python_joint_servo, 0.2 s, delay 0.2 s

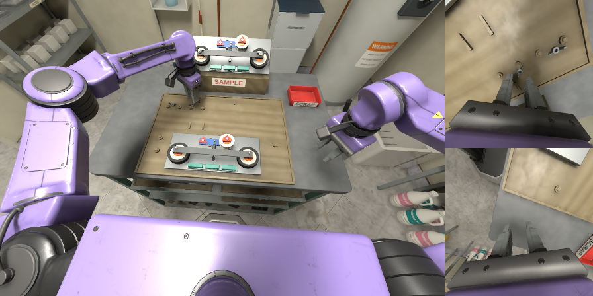R joints 153 79 39 135 69 111 -105, 357 -285 122, 0 0 -100, 87 50 0, 31. L joints 102 25 68 65 -44 -96 24, 624 167 54, 0 0 -100, 66 75 0, 28. Torso joints 727. Base. Head 4 61. Camera 115 4 545, 48 3 -88, 7 -100 0
right.servo_j([2.669, 1.382, 0.678, 2.354, 1.204, 1.932, -1.828])
right.gripper.move(0.031)
left.servo_j([1.787, 0.430, 1.192, 1.132, -0.760, -1.676, 0.425])
left.gripper.move(0.028)
torso.move(0.727)
base.move(0.000, 0.000, 0.000)
head.move(0.071, 1.066)

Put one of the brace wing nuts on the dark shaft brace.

right.servo_j([2.669, 1.378, 0.677, 2.352, 1.202, 1.934, -1.829])
left.servo_j([1.765, 0.435, 1.185, 1.133, -0.781, -1.639, 0.414])
